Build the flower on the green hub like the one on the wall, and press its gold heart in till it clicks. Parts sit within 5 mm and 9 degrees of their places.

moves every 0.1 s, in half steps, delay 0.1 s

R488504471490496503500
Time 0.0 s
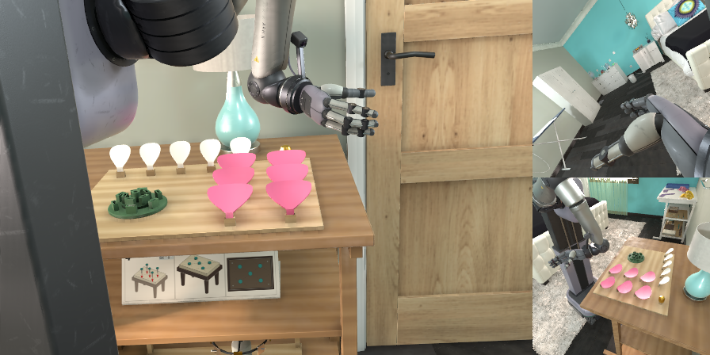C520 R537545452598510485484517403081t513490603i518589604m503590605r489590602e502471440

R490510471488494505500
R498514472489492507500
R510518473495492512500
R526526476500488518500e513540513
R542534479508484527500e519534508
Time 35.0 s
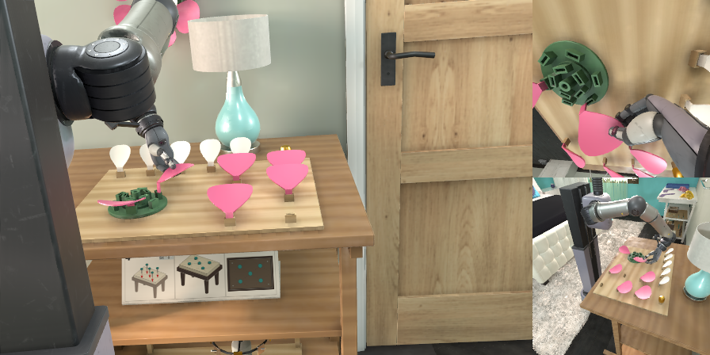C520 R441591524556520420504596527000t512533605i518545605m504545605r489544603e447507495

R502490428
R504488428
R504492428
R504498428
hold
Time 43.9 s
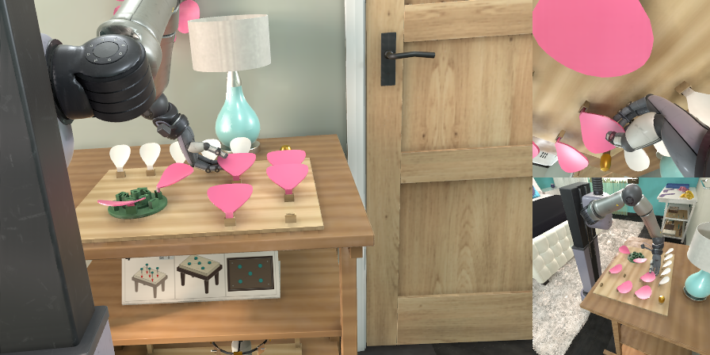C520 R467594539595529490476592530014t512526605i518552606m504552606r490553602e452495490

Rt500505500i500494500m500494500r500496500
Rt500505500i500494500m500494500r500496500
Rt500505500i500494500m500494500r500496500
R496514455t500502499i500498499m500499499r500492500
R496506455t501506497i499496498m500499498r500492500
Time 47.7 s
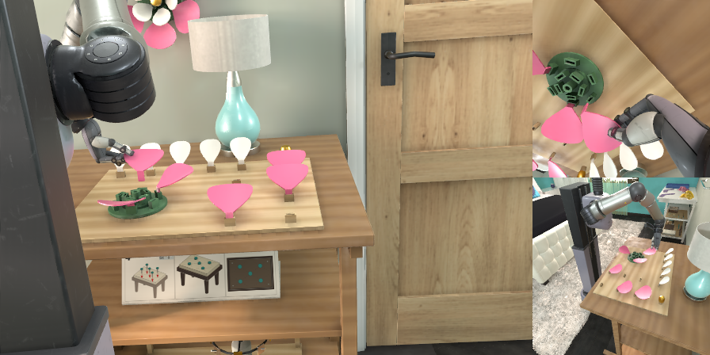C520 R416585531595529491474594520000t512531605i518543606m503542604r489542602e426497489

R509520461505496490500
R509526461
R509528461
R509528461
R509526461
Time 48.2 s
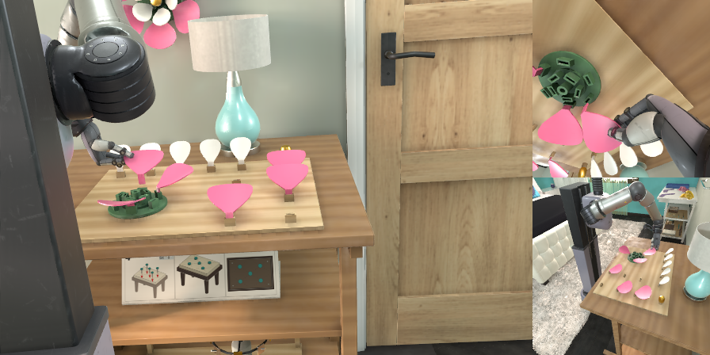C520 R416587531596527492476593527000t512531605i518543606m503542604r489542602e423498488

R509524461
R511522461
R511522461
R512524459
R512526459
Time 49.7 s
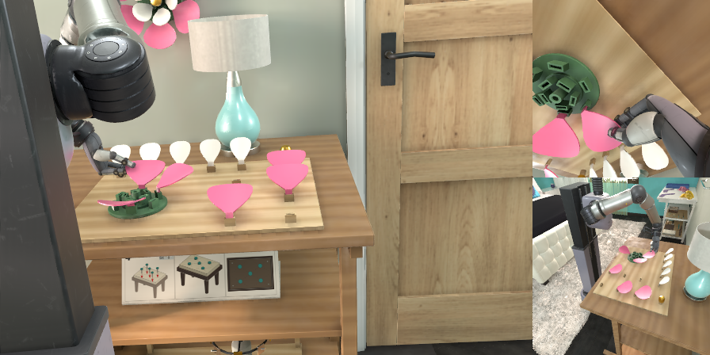C520 R416592530596527492476593527000t512531605i518543606m503542604r489542602e422500489

Rt500499500m500502500r500502500
Rt500498500i500503501m500503500r500503500
Rt500497500i500505501m500504500r500504500
Rt500493499i500515501m500508500r500509500
Rt500494499i500513499m500509500r500510500
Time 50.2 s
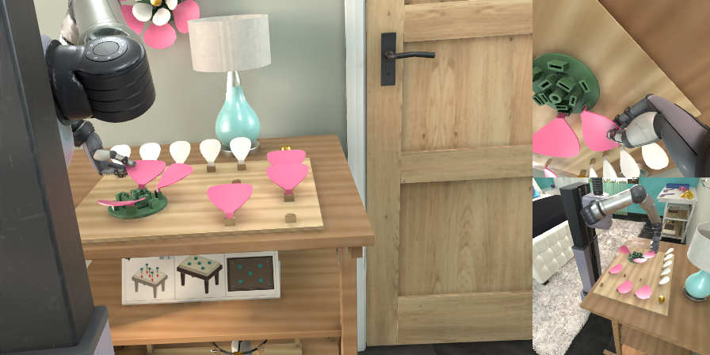C520 R416591530596527492476593527006t512527605i517545606m503546605r489545602e422500489

Rt501498500i500508499
Ri500502499
Rt500502500
hold
R511510461
R511508461
hold
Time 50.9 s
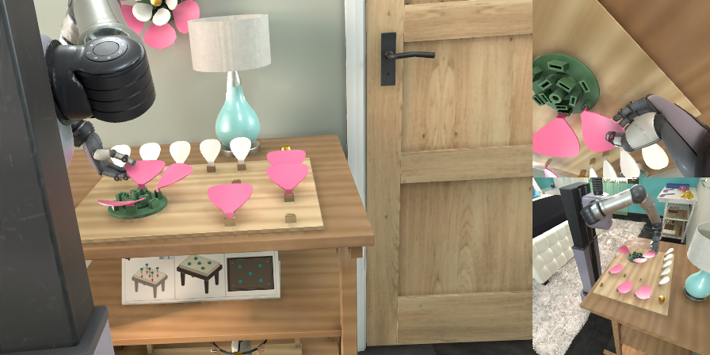C520 R416591530596527492476593527018t512524604i517555606m503554605r489554602e422500489

R505506460
R495506459
R483502460
R469500461e482576523
R469494463e490574523
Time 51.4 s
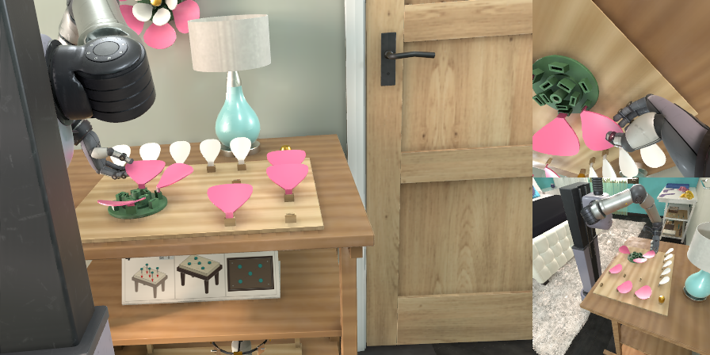C520 R413590530596527492476593527018t512524604i517555606m503554605r489554602e420500488

R481484462e500564524
R503470464e508544521
R527460466
R555456469
R589464471490494495500
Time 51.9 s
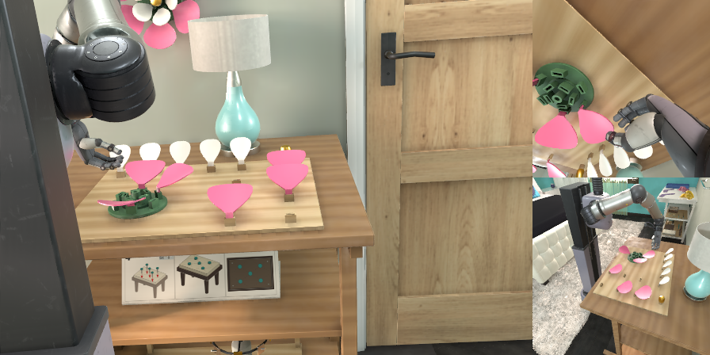C520 R409584531596528491475593528018t512524604i517555606m503554605r489555602e423499489

R617478474
R639492476
R647504476490496495500
R651514475
R649522474490496497500
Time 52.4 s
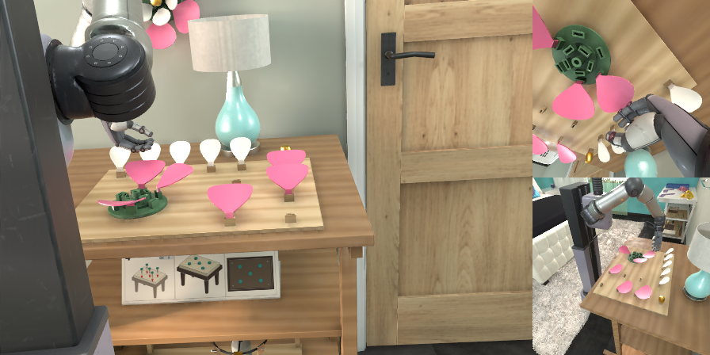C520 R430576534596528491475593528018t512524604i517555606m503554605r489555602e437489486

R649528474
R645534474e570554528
R643540476492496497500
R637546475492496499500
R629550475
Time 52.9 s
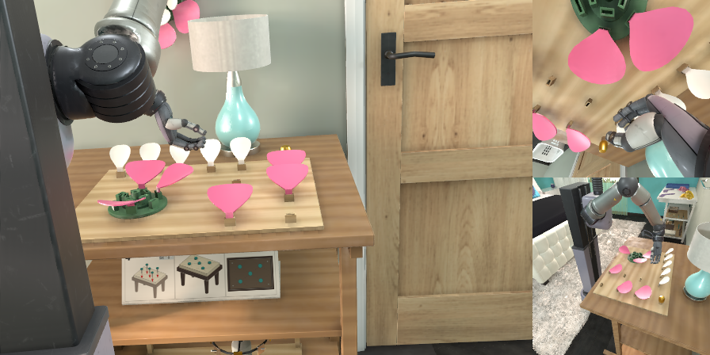C520 R463580537595528491475592530018t512524604i517555606m503554605r489555602e456487484

R613552471e547578536
R595556470490496499500
R573556468
R549554466
R527546464
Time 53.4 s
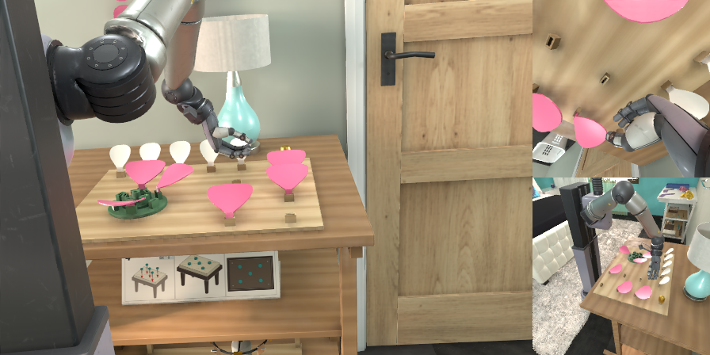C520 R485588539595529490475592530018t512524604i517555606m503554605r489555602e466492485

R509536463
R497528462
hold
R487518459
hold
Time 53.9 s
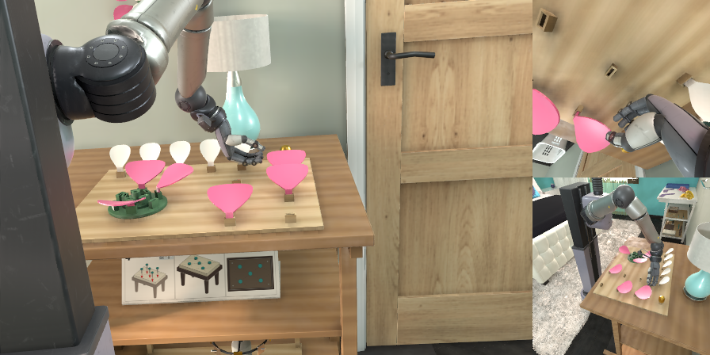C520 R489591540595529490476592530018t512524604i517555606m503554605r489555602e467494486

hold
R487516459490496501500
R489516459
R498518458
R506520456
R518524457
R524526456
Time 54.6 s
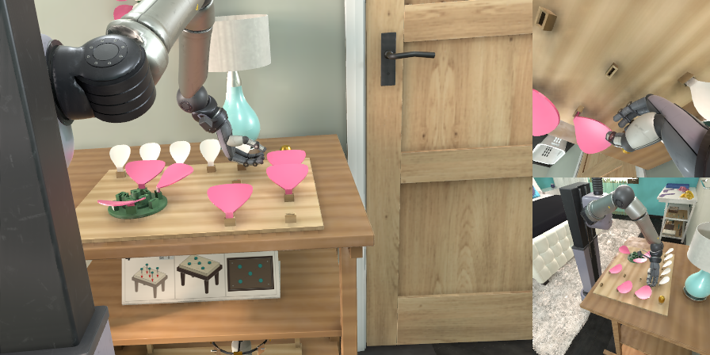C520 R490592540595529490475592531018t512524604i517555606m503554605r489555602e468495486

R522526458
R514524457
hold
hold
R489514461
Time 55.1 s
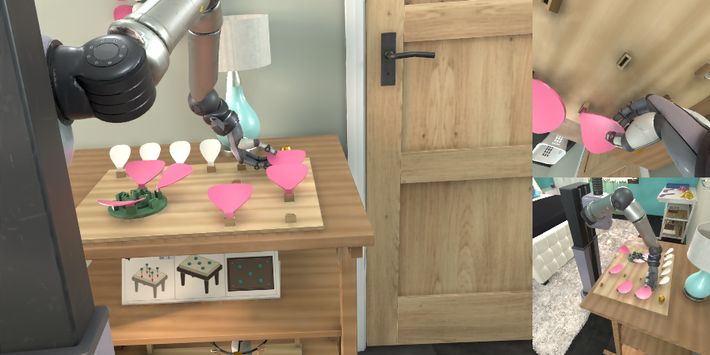C520 R496594539595529490475592530018t512524604i517555606m503554605r489555602e470496485

Rt500504500i500495500m500497501r500496500
Rt500505500i500494500m500496501r500495500
Rt500505500i500494500m500495500r500495500
Rt500505500i500494500m500494500r500495500
Rt500505500i500494500m500494500r500495500
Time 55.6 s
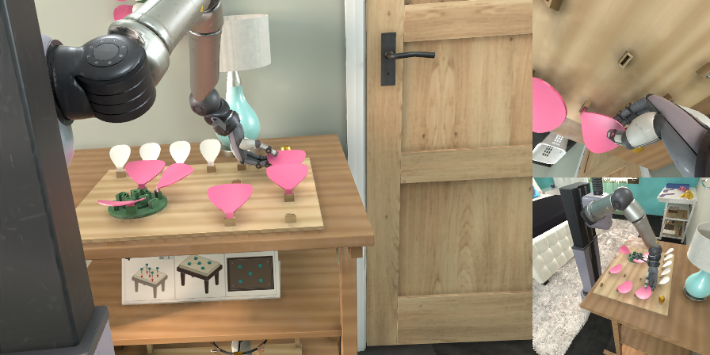C520 R496594539595529490475592530008t512529605i518549606m503550605r489549602e470496485

Rt500505500i500493500m500495500r500495500
Rt500502500r500494500
R485506461t501505498i500496498m500499499r501494500
R485498461t501510496i500496498m501498498
R485484461492494499500t501512496r501498499e494534520
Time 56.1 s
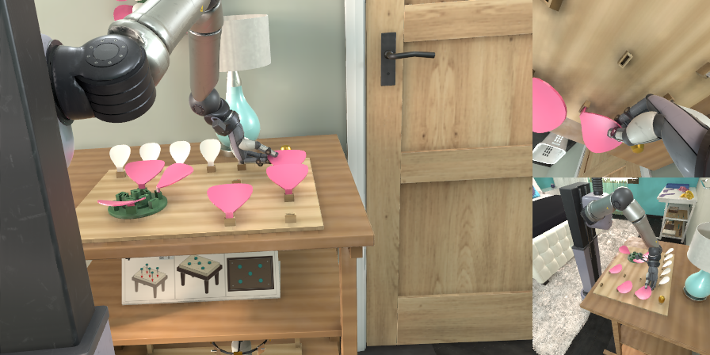C520 R496593539595529490475592530001t513530605i518543606m503544605r489542603e470495485

R481474460492492499500t501511496
R468466457490486499500t501510497r500499499
R450462452490478501500
R427464444488470501500
R409466438488464499500
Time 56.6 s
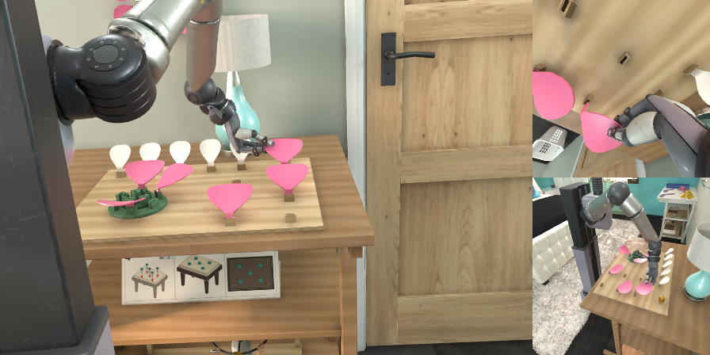C520 R493585538596529496473592529000t513530605i518543606m504544604r489542602e470488480

R391472435488460499500e452496518
R377476431488458499500e448500520
R367482431490458499500e444504525
R363484430490458497500e435506529
R361488432492460497500e429510532
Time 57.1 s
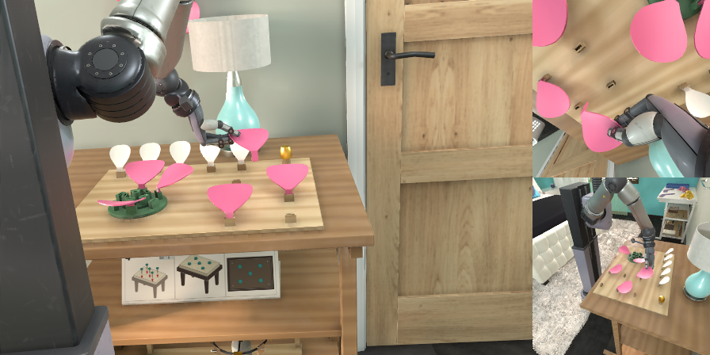C520 R471577532594529520467592519000t513531605i518543606m504544604r489542602e461478475

R361492432492460497500e425516536
R361496436492460497500e423520536
R359500440492460497500e421526537
R358504444494460499500e418532539
R356506446496462500500e418536539
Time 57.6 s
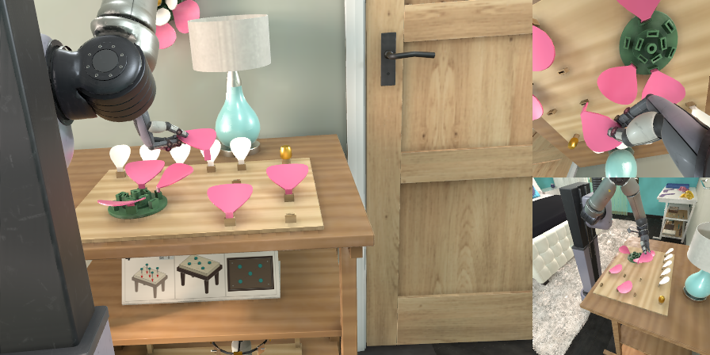C520 R443575524585529544465593507000t513531605i518543606m504544604r489542602e446475475

R358510448496460500500e419540537
R360514450496460500500e419546535
R364518452496460500500e423550534
R371524455496460500500e427554534
R389528458498462498500e437556533
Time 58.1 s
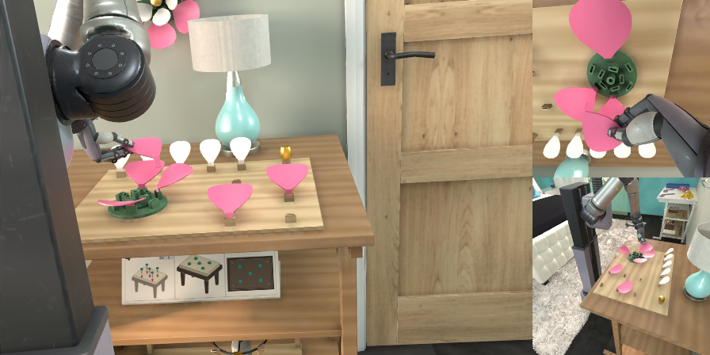C520 R415577516571529565466594495000t513531605i518543606m504544604r489542602e429478475

R409532464498466498500t500510497i499498499
R432532472498474500500
R454532478498482500500e486556545
R471526486498488500500e506554551
R485520489e518552552
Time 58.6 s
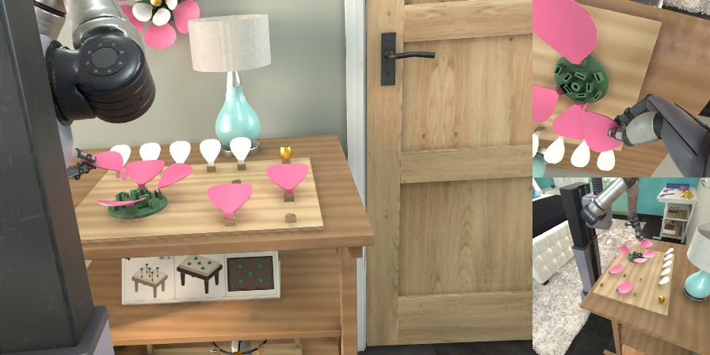C520 R400583511557529577469594488000t513531605i517543606m504544604r489542602e419484477

Re521542542
hold
hold
hold
hold
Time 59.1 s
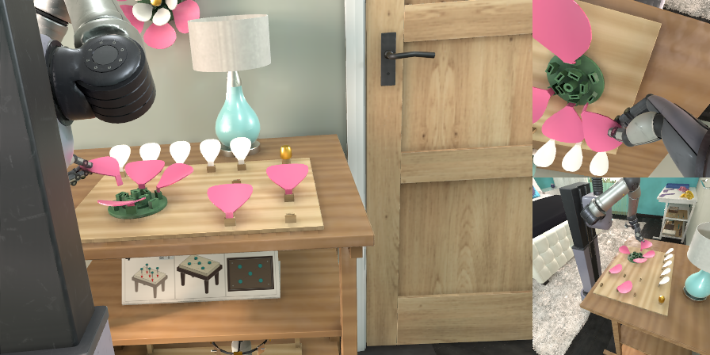C520 R399584511555529578469594487000t513531605i517543606m504544604r489542602e420486479

hold
R495502490
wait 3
R495502492
hold
hold
R495504492507504507500i500499499
R495506492515508511500e513532531
R495510492515508511500e517540538
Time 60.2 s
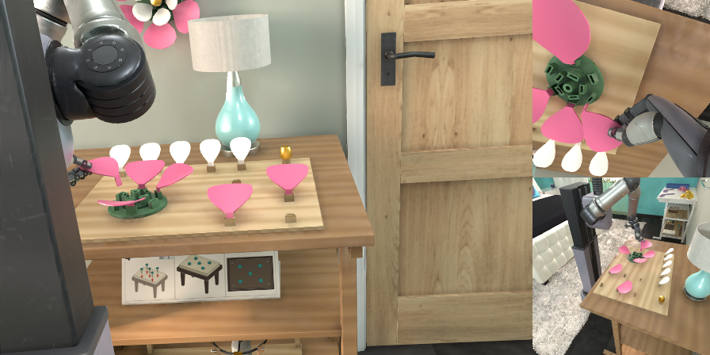C520 R398585511555529578467594489000t513531605i517543606m504544604r489542602e419486479

R497516492e520548544
R497520492e519544540
R497518492e515538533
R497516492
R497512492
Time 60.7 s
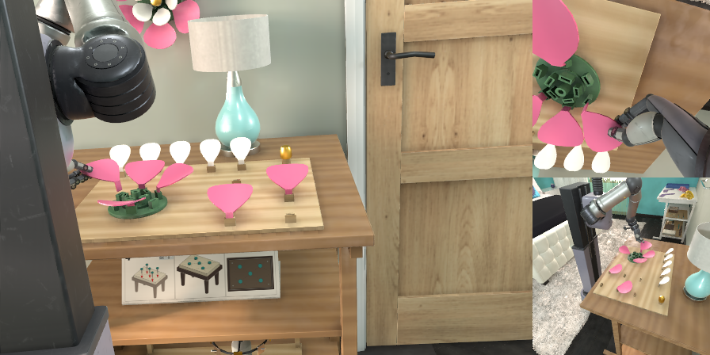C520 R398587511556526578463593495000t513531605i517543606m504544604r489542602e419490482

R497512492
R497512492
R497514492
R499516492
R501518492e520536530
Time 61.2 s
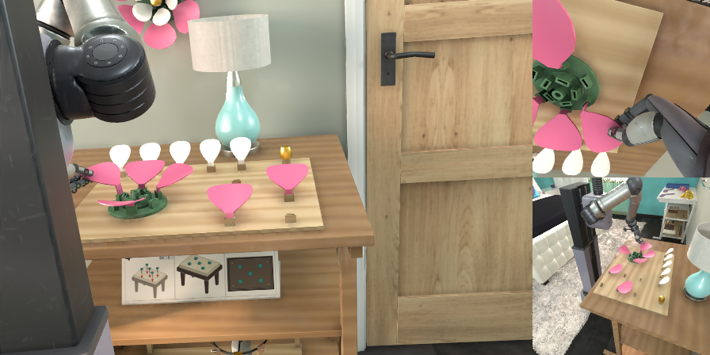C520 R398589511556526578463593495000t513531605i517543606m504544604r489542603e418492483

R501516490e523538532
R501512490e526536530
R499508492
hold
hold
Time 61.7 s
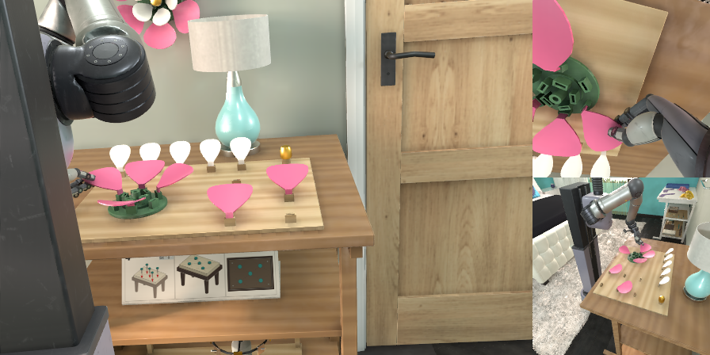C520 R399591511556526578463593495000t513531605i517543606m504544604r489542603e419494485

hold
Rt500505498i500499500m499500500
Rt500499500i500501500m500499500r500500501
Rt500498500i500501500m500502500r500502500
Rt500498500i500503501m501503500r500503500
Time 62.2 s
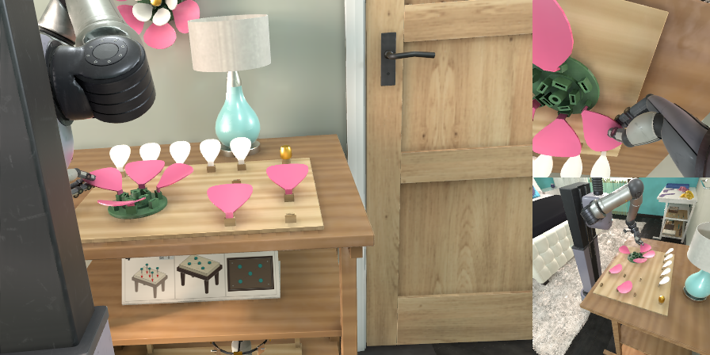C520 R399591511556526578463593495002t512529605i517543606m504544604r489543603e419494485

Rt500497500i500505501m500505500r500505499
Rt500494499i500514500m500508500r500509499
R497502492i500514500m500507501r500509500
Rt500498500i500509499m500505501r500507500
Ri500502499
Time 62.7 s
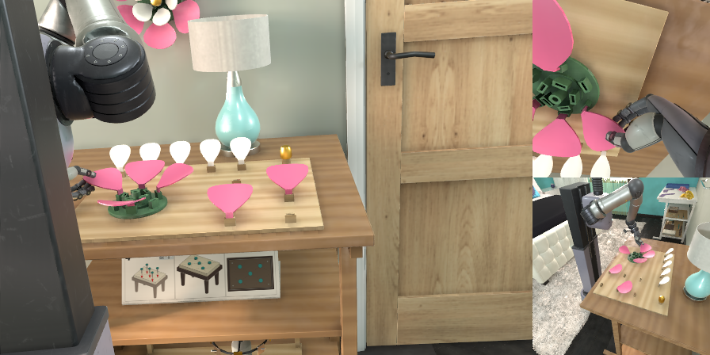C520 R399591511556526578463593495018t512523604i517555606m504553605r489553602e419494485

Ri500498499
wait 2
R499500492
hold
R495498488
R488496479
R481492468
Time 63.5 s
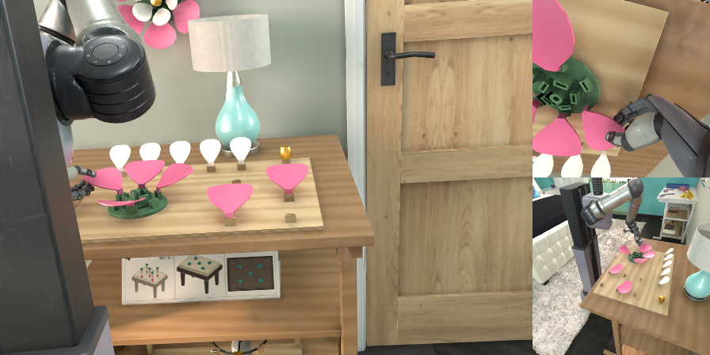C520 R399591511556526578463593495018t512524605i517555605m504554605r489555602e419494484

R471490457e505520514
R472482455500502500500e513518517
R481472464500504500500e525510516
R500460478498510500500e541496516
R523450490498518500500e559484513
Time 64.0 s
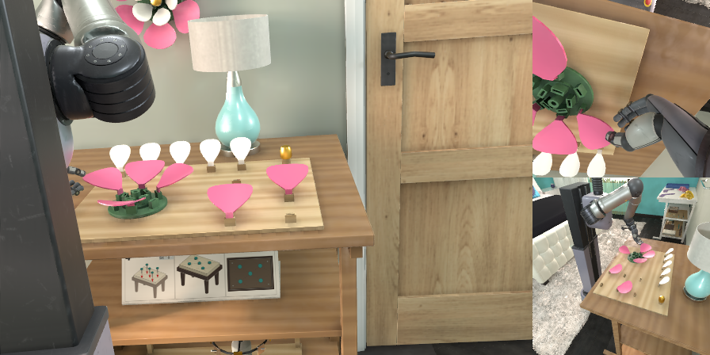C520 R395587505557526578463593496018t512524605i517555605m504554605r489555602e419493483

R548448500498530500500e577480517
R576454506496540500500
R599464512496546502500
R615476516494550501500e613496520
R627486519496552502500e617506520
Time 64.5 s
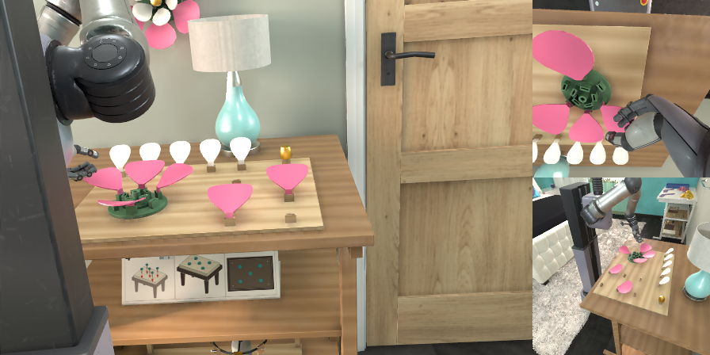C520 R409578507573528563463593502018t512524605i517555605m504554605r489555602e434485483

R633494519496552500500e617516518
R639500520496554500500e613522514
R641506514494552499500e610528509
R643510512494552501500e606534507
R643514512494550501500e600540504
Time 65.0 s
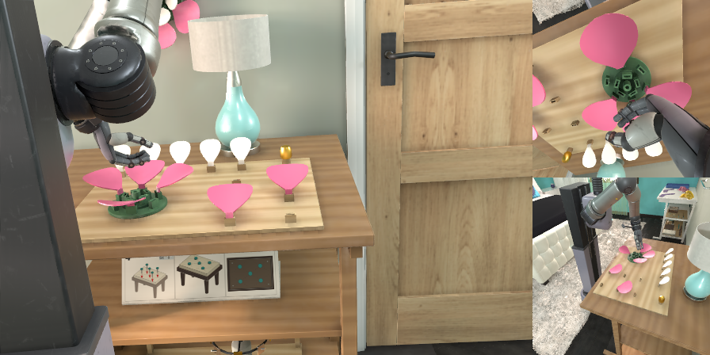C520 R437577511590530532465593512018t512524605i517555605m504554605r489555602e457484481

R641518512494550501500e588546505
R640520510492550499500e576552508
R634524507492550499500e563556511
R628526503492548501500e549560518
R618530500492546501500e536564525
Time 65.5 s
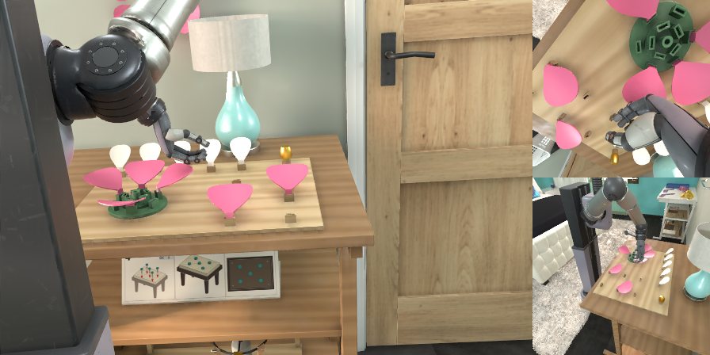C520 R466580515595532497469593522018t512524605i517555605m504554605r489555602e477488476

R604532499492544501500e521566534
R587536493492540501500e506570543
R569536492494536501500e494568548
R551534486494528501500e485566553
R536532481494520499500
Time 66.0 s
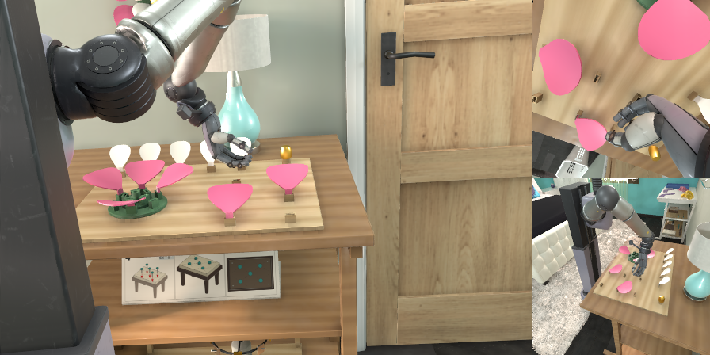C520 R485586518588534467475593529018t512524605i517555605m504554605r489555602e485495475

R520530478494512499500
R508524475
R498518474
hold
hold
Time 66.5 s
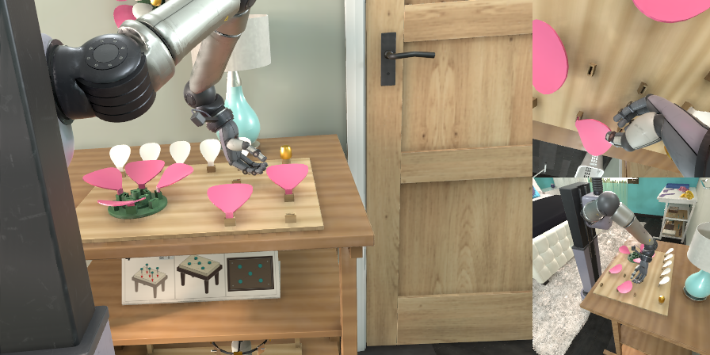C520 R490591519584534458478592531018t512524605i517555605m504554605r489555602e486498476

hold
R492504471492496501500
hold
hold
hold
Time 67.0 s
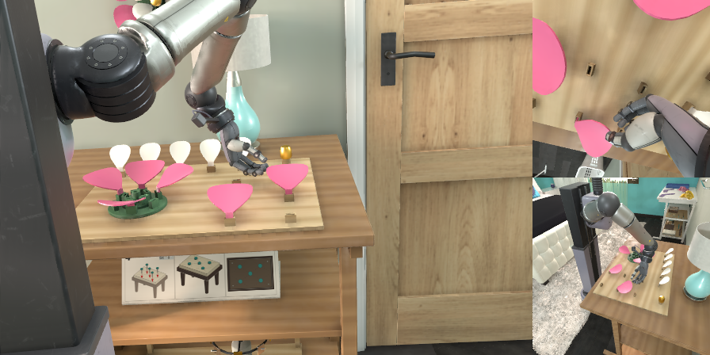C520 R490591519584534458478592531018t512524605i517555605m504554605r489555602e486498476

hold
hold
R490502471
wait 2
R499506468
R509510465
R519514460
R526514458
R524512458494496498500
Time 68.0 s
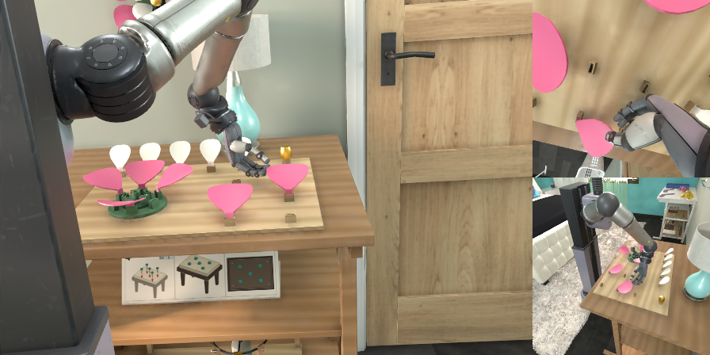C520 R492592518584534458478592531018t512524605i517555605m504554605r489555602e487498476

R517510461
R509508467
hold
hold
Rt500505500i500496500m499496500r500496500
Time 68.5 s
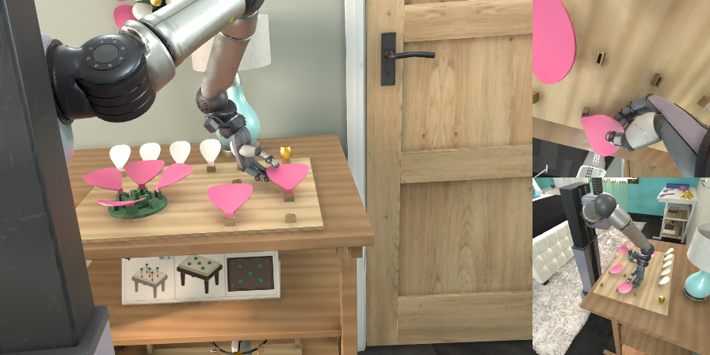C520 R497593516584534458479593531018t512524605i517555605m504554605r489555602e489499474

Rt500506500i500495500m499495500r500495500
Rt500506500i500495500m500495500r500495500
Rt500506500i500495500m500495500r500495500
Rt500506500i500495500m500495500r500495500
Rt500506500i500495500m500495500r500495500
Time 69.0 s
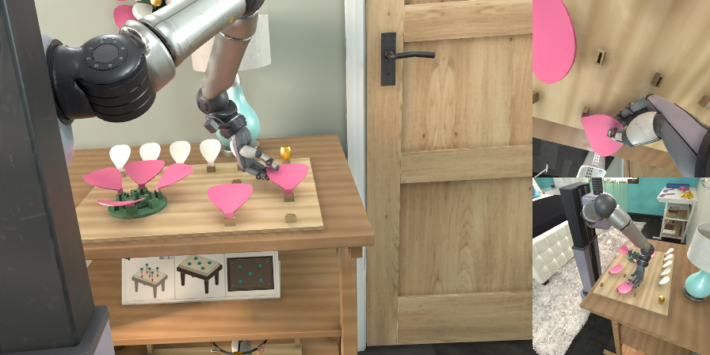C520 R497593516584533458479593531004t512531605i517548605m503547605r489548602e489499474

R492500475t500500499i500494500m500495500r500495500
R494492475t501506498i500498499m500499499r500495500
R494482475t501511496i500497498m500499498r500498499
R492470473t501513496i500497498r501498499
R490460473494498499500i500498498r501498499e475514530
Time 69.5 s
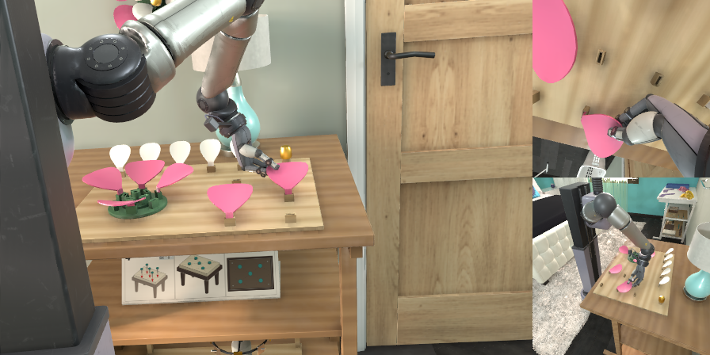C520 R497592516584534457479593531000t513532605i517544606m503545605r489543602e489497473

R486460473494506499500i500498498r501498499
R484462471492514501500i500498498
R479468468492524501500t500511496i500498498
R473470468490530501500i500497498r500499500
R467474463490534501500i500497498
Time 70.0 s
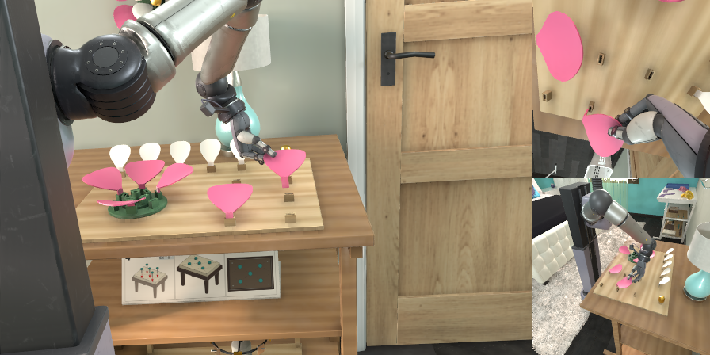C520 R496584516580534451481593533000t513532605i517544606m503545605r490543602e490496470

R463476461490538501500i500497498
R459478458490542501500i500498498e459534561
R456478456490544501500i500498498r500498499e459534561
R454480454490544501500i500498498e461536559
R452482452490544501500i500497498
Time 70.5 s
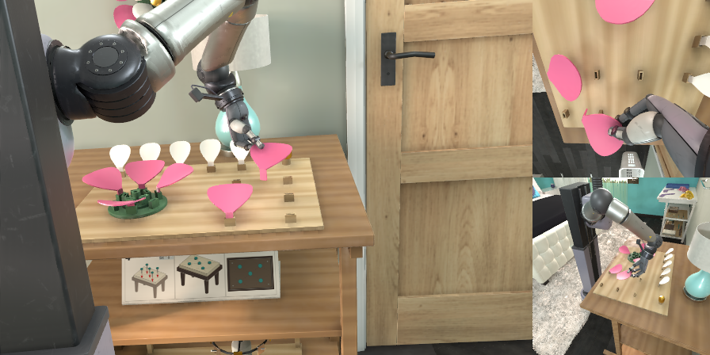C520 R489579513558534426492593536000t513532605i518544606m503545605r489543602e489495471

R450484452490544501500i500497497
R450484450490544501500
R450486450490544501500
R450486448490544503500
R450488448492544503500e472528548
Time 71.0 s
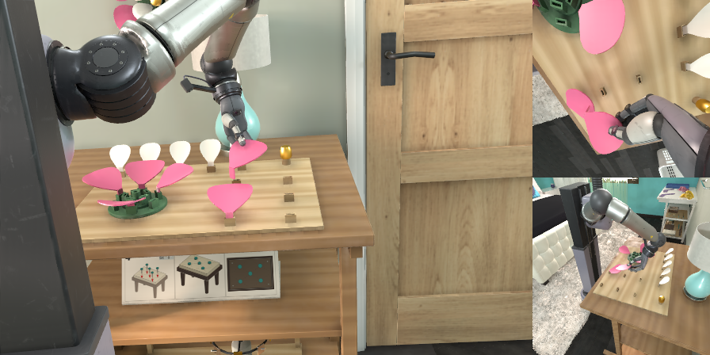C520 R480575510528534410504593536000t513534604i518546605m503545605r489543602e490495471

R448488447494544501500e474526544
R448490447494544501500e476526542
R450490450494544501500
R452492450496544502500t499509497i499493498
R454492452498546502500
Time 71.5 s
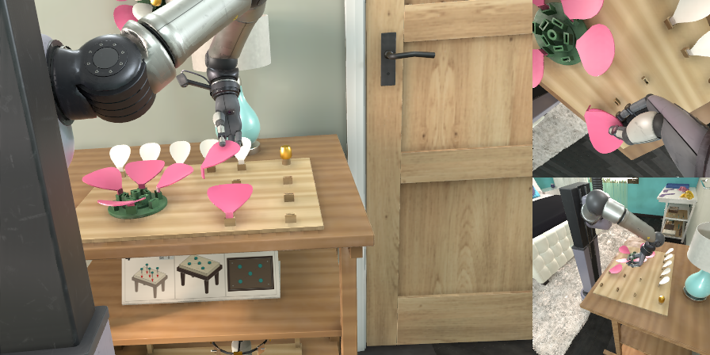C520 R471574506494534406515593533000t513534604i518547605m503545605r489543602e493496467

R454492454500546502500
R456492456500546502500
R457492460502546502500
R461492465504548502500
R464492469506550502500
